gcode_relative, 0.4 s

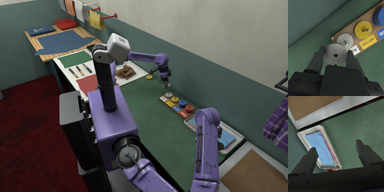R 442 -244 183, 33 9 -94, -94 -9 -34, 93. L 511 337 104, 18 -10 -98, -48 -88 0, 54. Base. Camera -2 -633 887, 25 73 -63, 94 -35 -3

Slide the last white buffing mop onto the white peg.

T2 G91 G1 X2.1 Y-18.8 Z-10.2 A0.0 B0.0 C0.0 S52.8
